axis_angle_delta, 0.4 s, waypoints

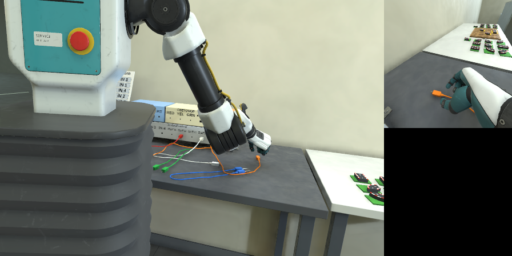R 479 -574 59, 61 -10 -79, -17 -99 -1, 16, tips 15 25 124, 15 69 125, 7 43 74, -10 40 66, -21 39 59. Base. Camera -620 -225 395, 97 -5 -23, -4 -100 6

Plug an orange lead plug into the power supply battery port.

position: 3.1 -1.5 -3.5; rotation: -0.42 0.04 0.91 2.2; gripper: 1.6; thumb: 0.1 -0.1 0.0; index: -0.1 0.0 0.0; middle: 0.0 0.0 0.0; ring: 0.0 0.0 0.0; little: 0.0 0.0 -0.1
base: 0.0 0.0 0.0
